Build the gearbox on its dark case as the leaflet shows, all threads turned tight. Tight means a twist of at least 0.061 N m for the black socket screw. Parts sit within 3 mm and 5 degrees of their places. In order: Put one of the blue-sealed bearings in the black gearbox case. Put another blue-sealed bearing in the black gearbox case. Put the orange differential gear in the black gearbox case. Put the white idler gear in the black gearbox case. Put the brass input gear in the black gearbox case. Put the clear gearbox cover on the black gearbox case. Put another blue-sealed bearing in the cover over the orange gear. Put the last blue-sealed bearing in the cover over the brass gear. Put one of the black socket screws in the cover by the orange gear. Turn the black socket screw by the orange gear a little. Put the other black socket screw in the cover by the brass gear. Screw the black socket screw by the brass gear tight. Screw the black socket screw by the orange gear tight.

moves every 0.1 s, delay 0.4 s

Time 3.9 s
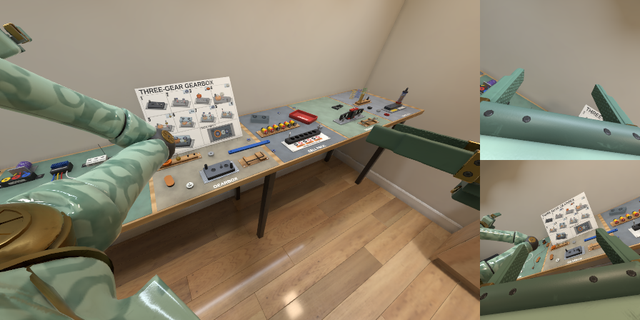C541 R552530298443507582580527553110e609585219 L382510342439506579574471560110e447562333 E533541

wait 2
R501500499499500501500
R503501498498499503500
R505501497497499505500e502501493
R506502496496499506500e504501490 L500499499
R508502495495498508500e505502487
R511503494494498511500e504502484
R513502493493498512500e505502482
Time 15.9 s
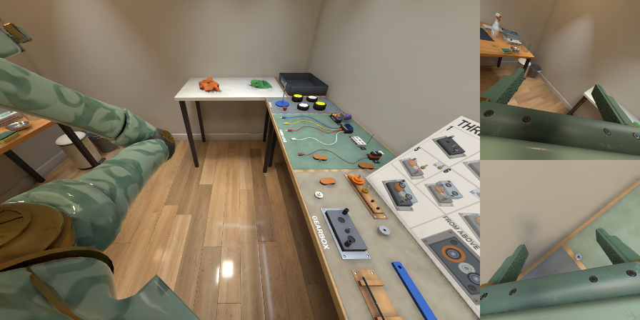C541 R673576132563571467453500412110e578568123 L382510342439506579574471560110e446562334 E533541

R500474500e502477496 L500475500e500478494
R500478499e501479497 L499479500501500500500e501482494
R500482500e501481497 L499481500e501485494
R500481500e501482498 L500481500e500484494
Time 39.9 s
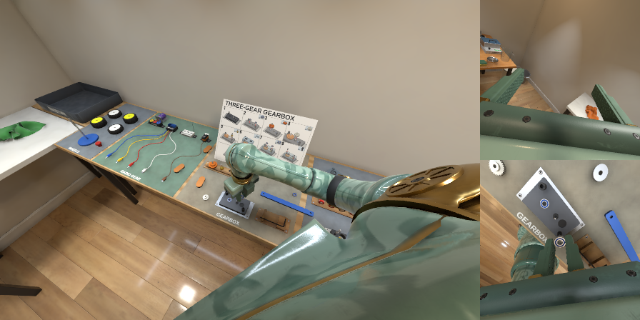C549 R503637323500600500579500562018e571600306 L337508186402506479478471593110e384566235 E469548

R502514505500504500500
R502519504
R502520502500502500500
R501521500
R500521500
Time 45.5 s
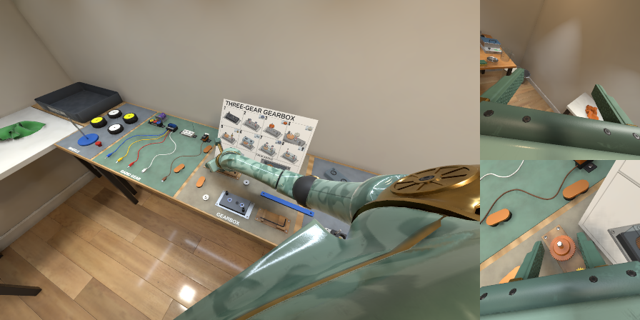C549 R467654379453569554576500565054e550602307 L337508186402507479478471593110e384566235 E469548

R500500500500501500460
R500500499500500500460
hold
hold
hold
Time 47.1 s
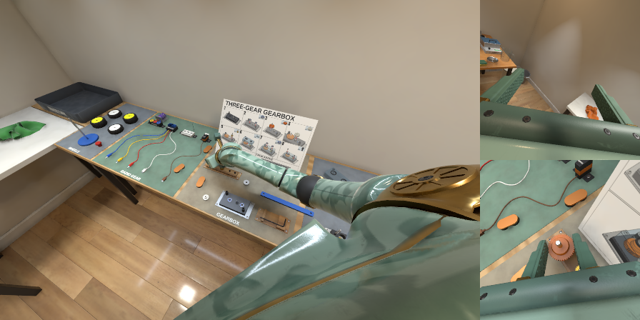C549 R468644378453569555576500565040e553602307 L337508186402506479478471593110e384566235 E469548

R523501451e529510468
R523500452
R523501452
R521503454
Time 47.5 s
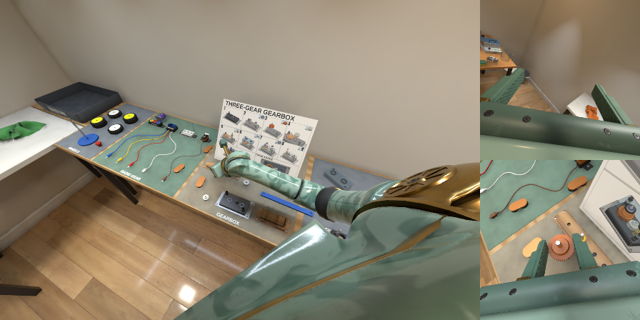C549 R476640361453569555576500565040e565606300 L337508186402506479478471593110e384566235 E469548

R519507459e522501470
R512512474
R505516489
R501512497
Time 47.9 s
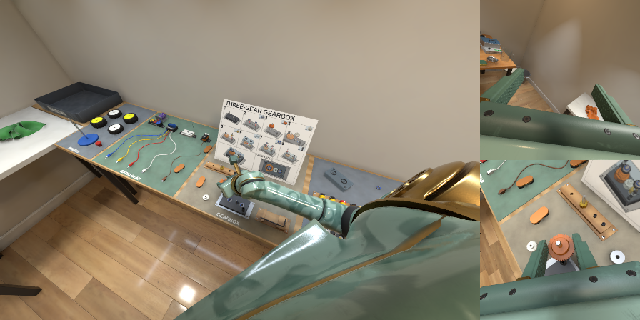C549 R486640340453569555576500565040e577609287 L337508186402506479478471593110e384566235 E469548

hold
hold
hold
R500504500
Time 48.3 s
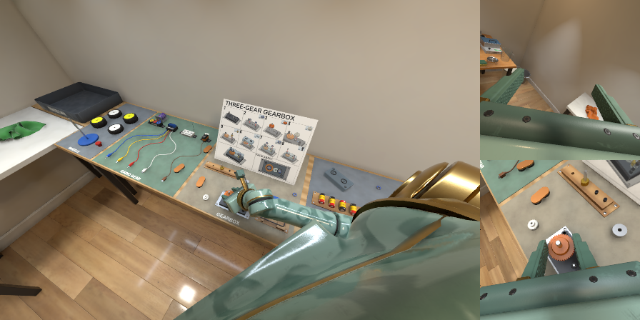C549 R490646331453569555576500565040e584609278 L337508186402506479478471593110e384566235 E469548

R499509501
R499511501
R500510500
R500509499
R500507499
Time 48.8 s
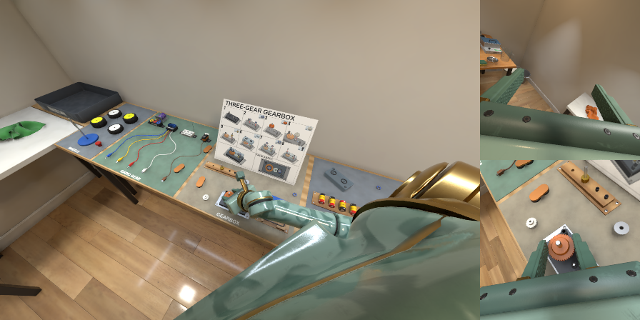C549 R490647331453569555576500565040e584609277 L337508186402506479478471593110e384566235 E469548

R500504500
hold
hold
R500500500500500500515
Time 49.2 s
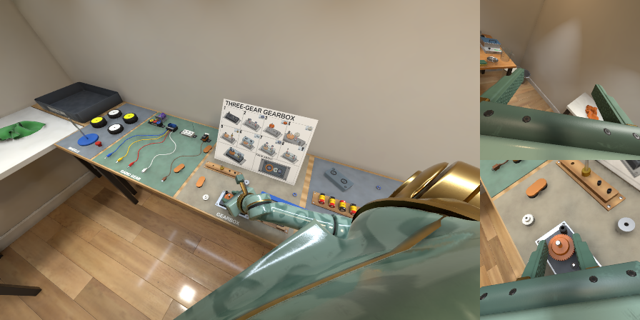C549 R489651331453569555576500565040e583609277 L337508186402506479478471593110e384566235 E469548

hold
hold
hold
R501498500
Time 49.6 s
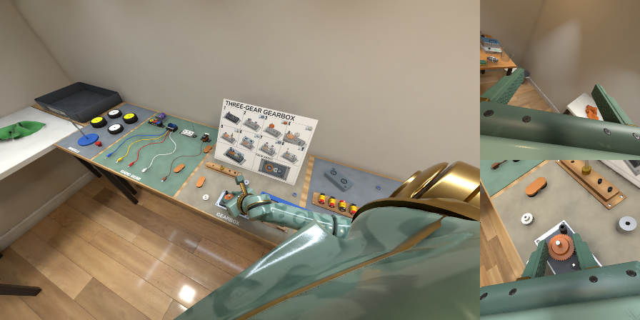C549 R489652331453569555576500565044e583609277 L337508186402506479478471593110e384566235 E469548

R501492500
R500485500
R498479500
R495476500
R485479503499499499500e484505506
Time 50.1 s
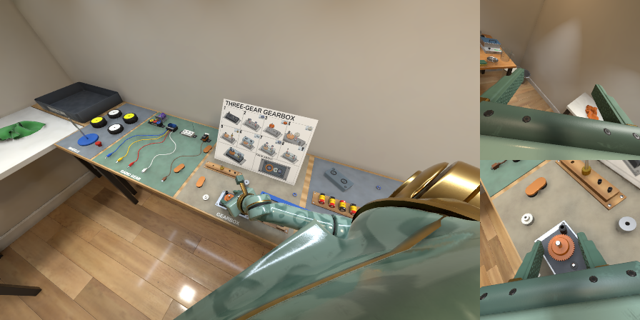C549 R490652331453569555576500565055e583609277 L337508186402506479478471593110e384566235 E469548

R475486505499497499500e473508509
R466494507499496499500e466508512
R463498508498496498500
R464500507498497498500
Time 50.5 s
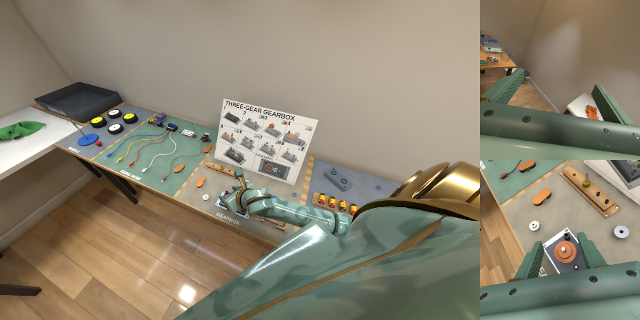C549 R488643331453569555576500565055e583609279 L337508186402506479478471593110e384566235 E469548

R469502506499497499500
R476511504499497499500
R482520503
R490523502
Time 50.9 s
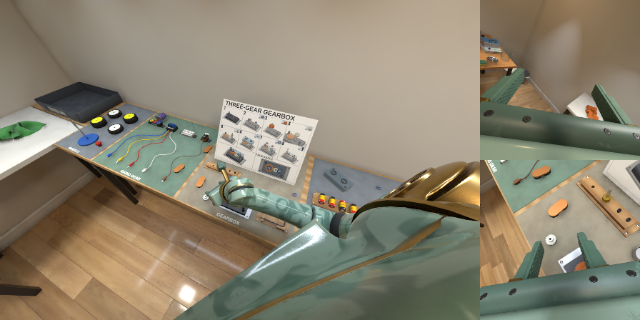C549 R474641335452572550572500569055e570612284 L337508186402506479478471593110e384566235 E469548

R497519501
R501512499
hold
hold
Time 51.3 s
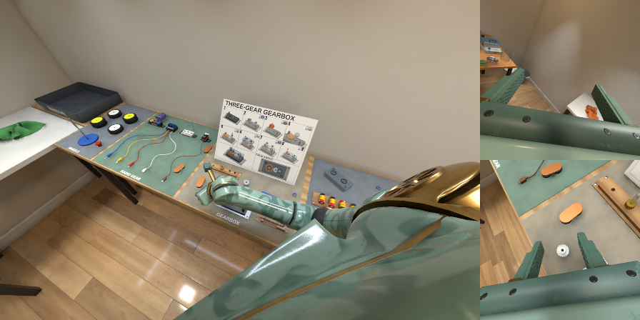C549 R464647337452573548570500571055e559613287 L337508186402507479478471593110e384566235 E469548

hold
R500505499500500500486
R500510498500500500484
R500513498
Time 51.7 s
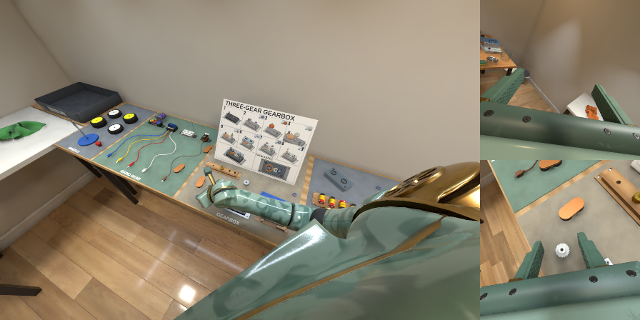C549 R464651337451573548570500571055e559613287 L337508186402506479478471593110e384566235 E469548

R500513499
R500511500e499501496
R500508500
hold
hold
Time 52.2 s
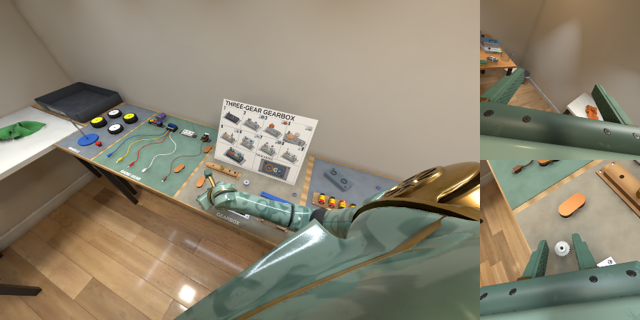C549 R464655336452573548570500571039e559613287 L337508186402506479478471593110e384566235 E469548

hold
R500500500500500500461
hold
hold
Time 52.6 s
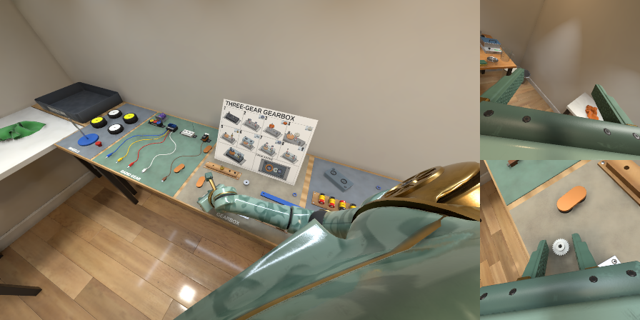C549 R463658336451573548570500571039e558613286 L337508186402506479478471593110e384566235 E469548

hold
hold
hold
R501490500
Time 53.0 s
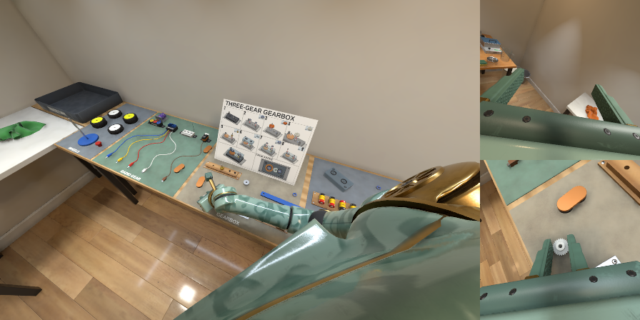C549 R463659336451573548570500571024e558613286 L337508186402506479478471593110e384566235 E469548

R501480500
R501475500
R501473499500499500500
R506470498500498500500
R514471497500496500500e516497504
R529480493500491500500e535492505
R542490489500487500500
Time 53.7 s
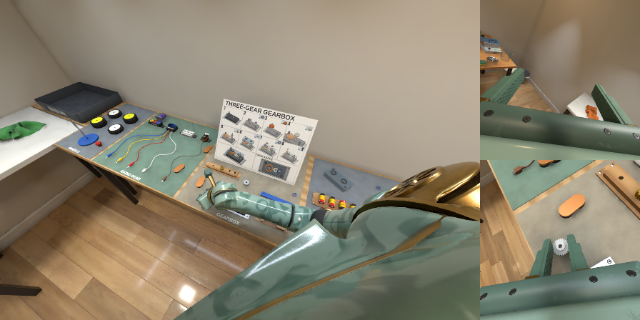C549 R464652336451573548570500571024e559613287 L337508186402506479478471593110e384566235 E469548

R550497486500485500500
R551500486500485500500
R547505487499486500500
R540510489499488500500
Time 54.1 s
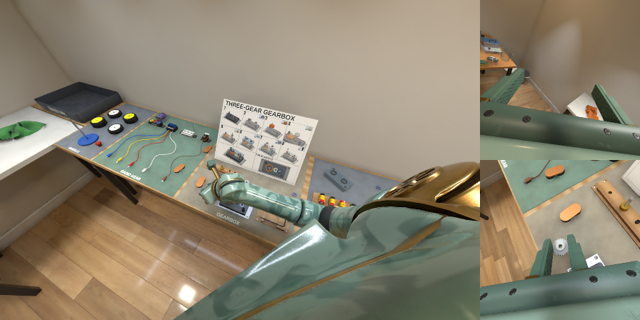C549 R470641335448573545565500576024e567611289 L337508186402507479478471593110e384566235 E469548

R525516494500492500500
R510518498
R502513500e499505494
Re499504495
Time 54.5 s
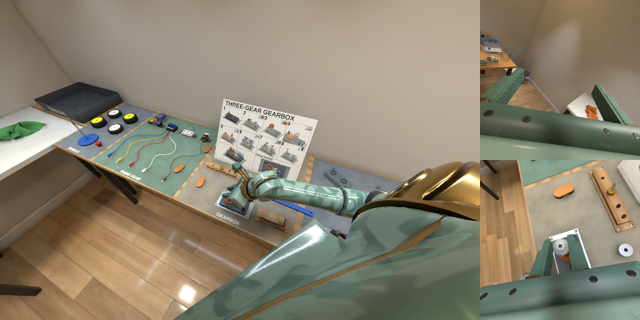C549 R490640329440573533547500588024e593597293 L337508186402506479478471593110e384566235 E469548

hold
hold
R500503500
R500507500
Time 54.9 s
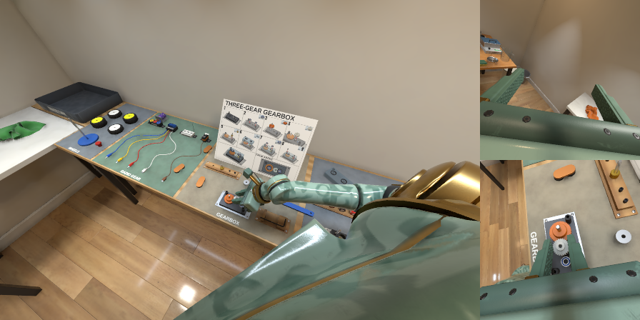C549 R497646327438573528541500591024e599593292 L337508186402506479478471593110e384566235 E469548

R500508500
R500507500
R500504500
hold
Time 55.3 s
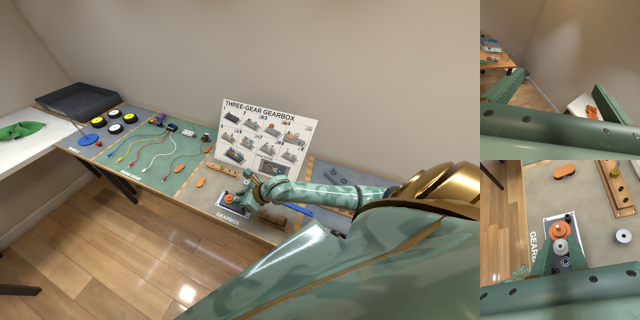C549 R497647327438573528541500591024e599593292 L337508186402506479478471593110e384566235 E469548

hold
R500502500
R500505500
R500506500
